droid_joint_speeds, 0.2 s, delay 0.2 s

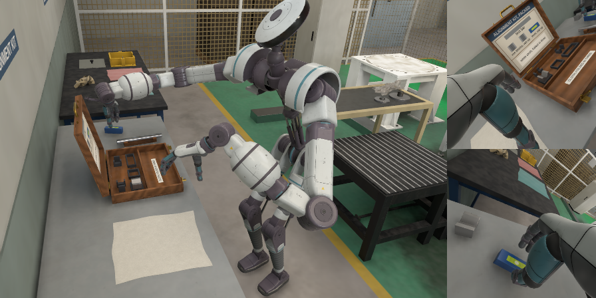R joints 63 67 -40 76 42 -109 121, 606 -775 69, 0 0 -100, -58 -82 0, 52, tips 21 22 153, 29 94 155, 6 95 155. L joints 56 38 -37 132 42 -79 21, 595 46 176, 14 -10 -98, -76 63 -18, 119, tips 22 14 152, 30 -130 154, 6 -130 154. Torso joints 479. Base. Camera 1147 1071 950, -51 -70 -49, -82 57 4

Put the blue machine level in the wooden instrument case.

[0.00, -0.02, 0.00, -0.02, -0.01, 0.01, 0.00, 0.56, 0.000, 0.000, 0.000, 0.000, 0.000, 0.000, 0.000, 0.000, 0.000, 0.00, 0.00, 0.00, -0.01, 0.00, 0.01, -0.01, 0.00, 0.000, 0.000, 0.000, 0.000, 0.000, 0.000, 0.000, 0.000, 0.000, 0.000, 0.000, 0.000, 0.00]
